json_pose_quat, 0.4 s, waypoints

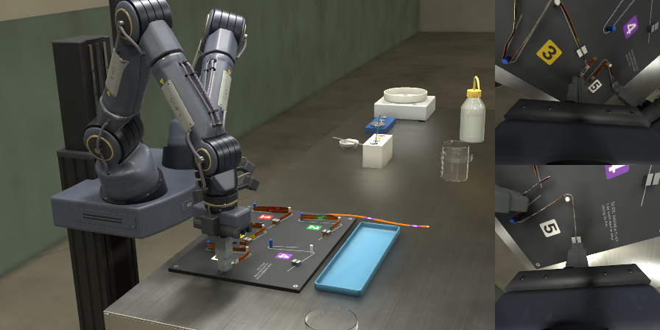R 422 -377 871, 0 0 -100, 97 -23 0, 0. L 366 -277 874, 24 -24 -94, 66 -67 34, 0. Base. Camera 1001 -1479 1454, -41 86 -29, 91 41 -4
{"right": {"position": [0.422, -0.377, 0.871], "rotation": [0.002, 0.784, 0.620, 0.000], "gripper": 0.000}, "left": {"position": [0.366, -0.277, 0.874], "rotation": [0.160, 0.912, 0.373, 0.066], "gripper": 0.000}, "base": [0.000, 0.000, 0.000]}

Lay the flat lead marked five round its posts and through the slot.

{"right": {"gripper": 0.015}, "left": {"position": [0.367, -0.277, 0.874], "rotation": [0.161, 0.910, 0.376, 0.068], "gripper": 0.015}}
